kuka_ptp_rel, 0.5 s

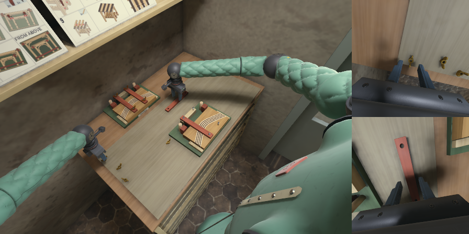R joints 55 42 -71 86 64 -83 -58, 832 -276 61, 0 0 -100, 99 16 0, 44. L joints 82 45 -113 93 81 -62 -28, 789 283 63, 0 0 -100, -98 -19 0, 40. Torso joints 900. Base. Camera 199 224 914, 48 -36 -80, -66 -75 -5

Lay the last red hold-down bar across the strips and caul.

R: PTP_REL {A1 -1.30, A2 -0.86, A3 -0.35, A4 -1.98, A5 -0.98, A6 1.84, A7 -0.76}
